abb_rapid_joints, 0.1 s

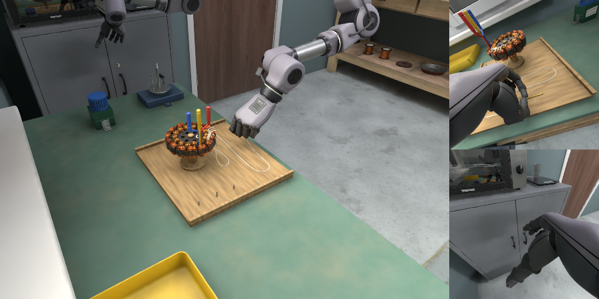R joints 14 15 91 145 102 -51, 499 -438 142, 44 -37 -82, -64 -77 0, 96, tips 15 -12 123, 26 105 124, 5 106 125, -16 106 122, -40 102 103. L joints -26 23 109 24 -45 18, 344 341 39, 0 -24 -97, -99 -12 3, 0, tips 15 -38 108, 21 -50 110, 5 -44 68, -12 -41 60, -27 -39 55. Torso joints 518. Base. Camera 825 972 556, -45 -68 -58, -83 55 0
T_ROB_R: MoveAbsJ [14.4,15.0,91.1,144.5,102.1,-50.6], vmax, fine, tool0;
T_ROB_R: g_MoveTo 96.0;
T_ROB_R: Set_thumb [15.0,-12.1,123.1];
T_ROB_R: Set_index [25.9,105.5,124.4];
T_ROB_R: Set_middle [5.0,106.4,125.3];
T_ROB_R: Set_ring [-16.1,106.2,121.7];
T_ROB_R: Set_little [-39.7,102.0,103.2];
T_ROB_L: MoveAbsJ [-25.8,22.7,109.4,23.7,-44.8,17.8], vmax, fine, tool0;
T_ROB_L: g_MoveTo 0.0;
T_ROB_L: Set_thumb [15.3,-38.0,108.2];
T_ROB_L: Set_index [21.1,-50.3,109.8];
T_ROB_L: Set_middle [5.0,-43.7,68.0];
T_ROB_L: Set_ring [-11.5,-41.1,59.6];
T_ROB_L: Set_little [-27.4,-38.7,54.7];
Set_torso [517.7];
Set_base [0.0,0.0,0.0];

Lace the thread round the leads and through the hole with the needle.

T_ROB_R: Set_index [25.9,105.4,124.4];
T_ROB_R: Set_middle [5.0,106.3,125.3];
T_ROB_R: Set_ring [-16.1,106.2,121.8];
T_ROB_L: MoveAbsJ [-26.0,23.2,110.3,23.8,-45.4,18.5], vmax, fine, tool0;
T_ROB_L: Set_thumb [16.3,-39.8,107.8];
T_ROB_L: Set_index [21.1,-48.1,108.5];
T_ROB_L: Set_middle [5.0,-43.7,68.7];
T_ROB_L: Set_ring [-11.4,-41.2,59.5];
T_ROB_L: Set_little [-27.1,-38.7,54.6];
Set_base [0.2,0.0,0.0];
